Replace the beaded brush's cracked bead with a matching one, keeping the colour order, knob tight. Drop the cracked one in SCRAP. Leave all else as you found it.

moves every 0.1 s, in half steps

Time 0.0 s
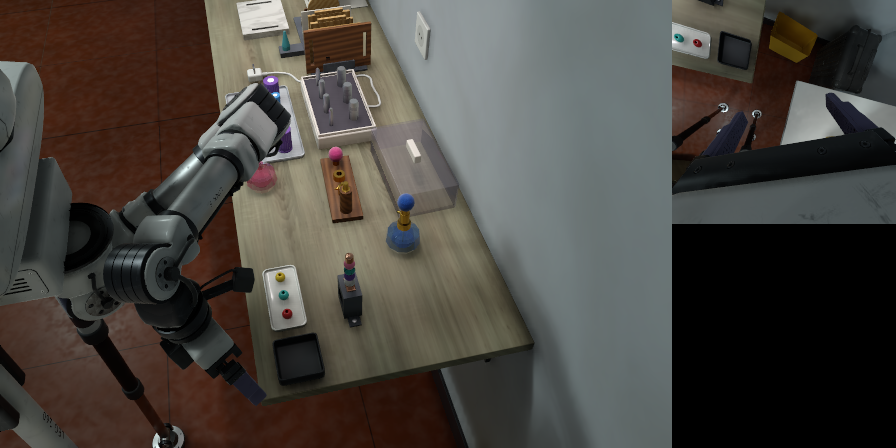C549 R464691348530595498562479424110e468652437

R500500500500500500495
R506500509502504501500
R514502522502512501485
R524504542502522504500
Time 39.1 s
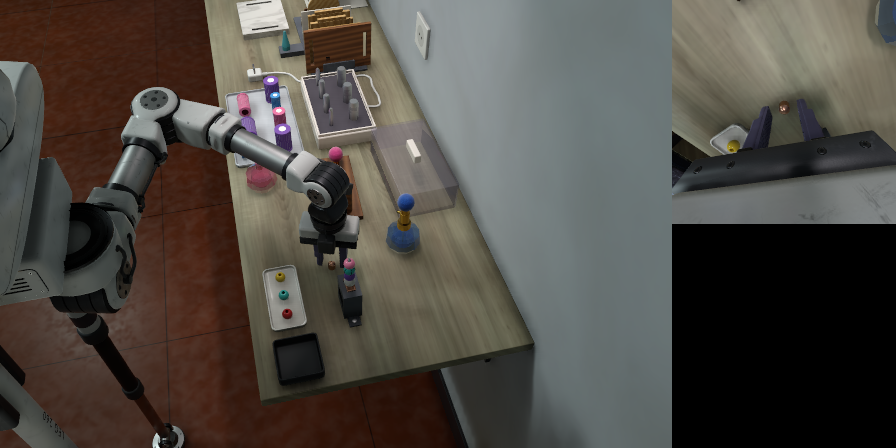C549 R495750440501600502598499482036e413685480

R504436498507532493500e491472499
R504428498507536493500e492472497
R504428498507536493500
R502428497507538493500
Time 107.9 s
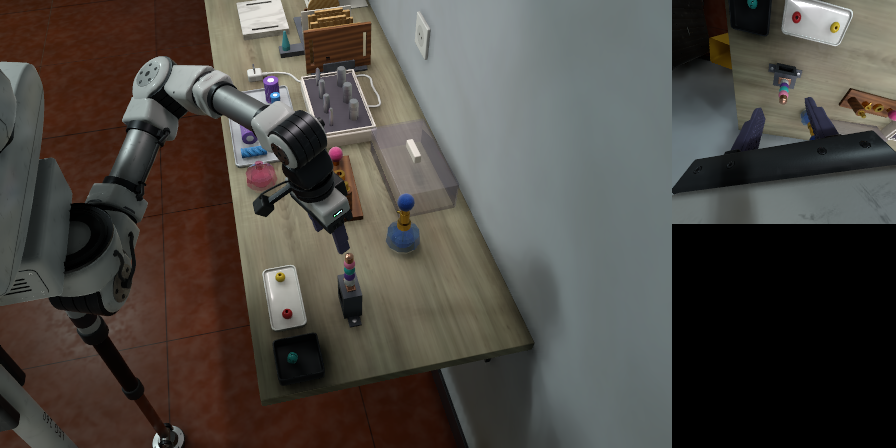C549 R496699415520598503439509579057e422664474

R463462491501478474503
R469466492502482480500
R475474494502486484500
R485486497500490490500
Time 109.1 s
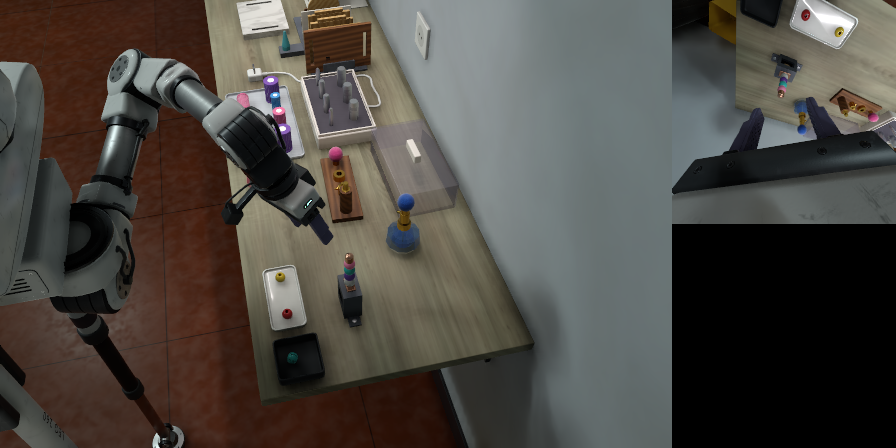C549 R489693413533594508431518570060e412660474

hold
hold
hold
hold
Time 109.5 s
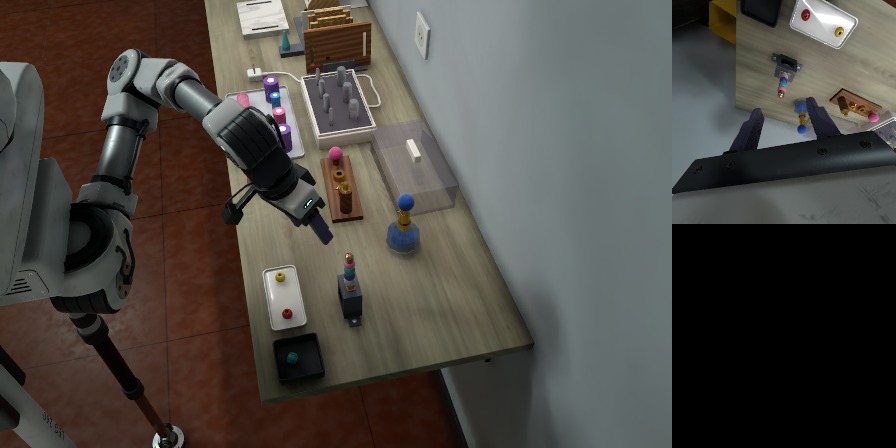C549 R489693413533594508431518570060e412660474

done
